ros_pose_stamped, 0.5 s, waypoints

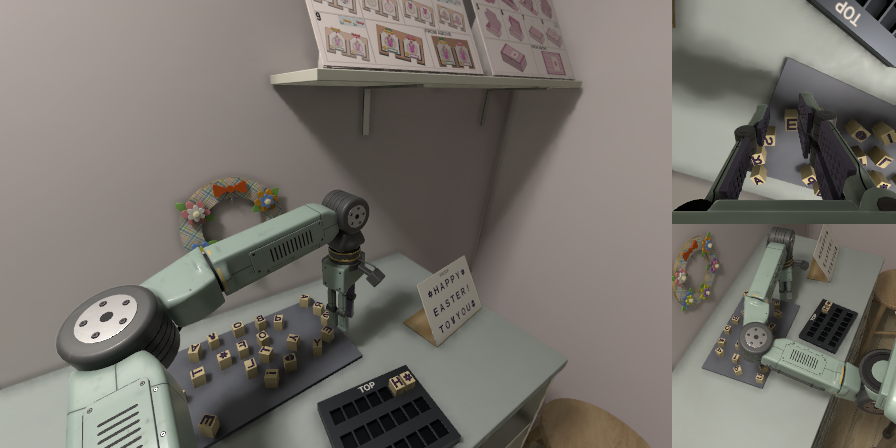R 639 -317 91, -1 0 -100, -41 91 0, 31. Base. Camera 235 -48 532, 78 -48 -41, -52 -85 0
pose: {position: {x: 0.6392, y: -0.3166, z: 0.0911}, orientation: {x: 0.211, y: -0.978, z: -0.001, w: 0.005}}
gripper: {position: 0.0305}
base: {forward: 0.0000, left: 0.0000, turn_left: 0.000}

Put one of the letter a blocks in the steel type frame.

pose: {position: {x: 0.7571, y: -0.3017, z: 0.0840}, orientation: {x: -0.183, y: -0.983, z: 0.002, w: 0.001}}
base: {forward: -0.0001, left: 0.0000, turn_left: 0.000}
